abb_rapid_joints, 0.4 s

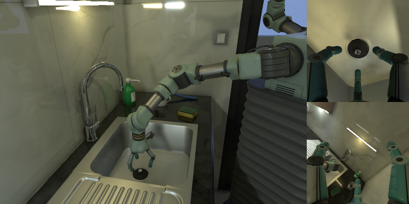R joints 104 16 -27 119 -125 88 -74, 330 61 1543, 31 95 -7, 95 -31 4, 142, tips 0 -82 147, 71 41 147, -71 41 147. L joints 75 19 126 73 79 66 110, 369 592 745, 2 0 -100, -68 -74 -1, 83, tips 0 49 147, 45 -26 146, -41 -24 147. Torso joints 417. Camera -371 955 1434, 78 -47 -41, -52 -85 -2
T_ROB_R: MoveAbsJ [104.3,16.2,-26.5,118.8,-125.2,88.3,-74.2], vmax, fine, tool0;
T_ROB_R: g_MoveTo 142.1;
T_ROB_R: Set_thumb [0.0,-81.8,146.7];
T_ROB_R: Set_index [70.7,40.8,146.7];
T_ROB_R: Set_middle [-70.7,40.8,146.7];
T_ROB_L: MoveAbsJ [75.4,19.0,126.1,73.0,79.0,66.3,110.4], vmax, fine, tool0;
T_ROB_L: g_MoveTo 83.1;
T_ROB_L: Set_thumb [0.0,49.2,147.0];
T_ROB_L: Set_index [44.9,-26.1,145.9];
T_ROB_L: Set_middle [-41.1,-23.8,146.8];
Set_torso [417.0];

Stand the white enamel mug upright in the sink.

T_ROB_R: MoveAbsJ [104.6,16.1,-26.5,118.5,-125.1,88.3,-74.3], vmax, fine, tool0;
T_ROB_L: MoveAbsJ [93.1,15.7,121.9,91.6,76.3,68.7,87.0], vmax, fine, tool0;
T_ROB_L: g_MoveTo 123.5;
T_ROB_L: Set_thumb [0.0,69.5,146.7];
T_ROB_L: Set_index [60.7,-35.3,146.6];
T_ROB_L: Set_middle [-60.4,-34.7,146.4];
Set_torso [415.2];
